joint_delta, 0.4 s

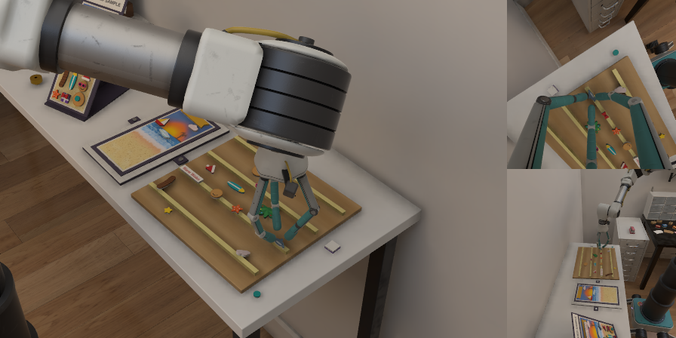R joints 76 49 -119 110 65 -58 -52, 475 -234 45, 0 0 -100, -54 84 0, 18, tips 0 -16 199, 13 7 200, -14 8 199. Torso joints 530. Base. Camera -70 -912 925, 45 62 -65, 81 -59 0

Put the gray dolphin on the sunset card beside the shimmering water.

R486492499479494513495501t500500500i500500500m500500500 B500500500
